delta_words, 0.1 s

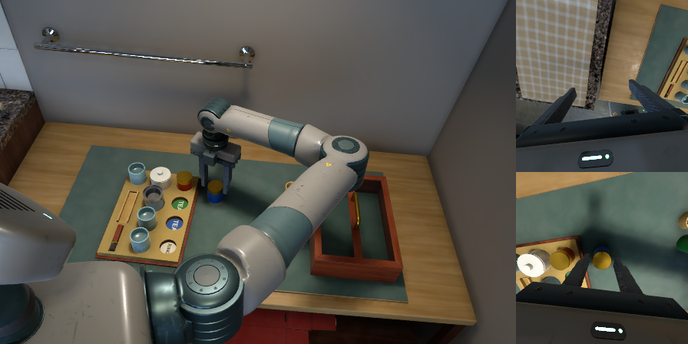R -50 949 827, 0 100 0, 93 0 -38, 58. L -677 735 720, 0 100 0, 96 0 27, 128. Base. Camera 1015, 6 73 68, 100 -8 0

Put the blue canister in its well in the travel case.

R right 1 down 4 tipaway 0 close 40 L right 0 B500500500
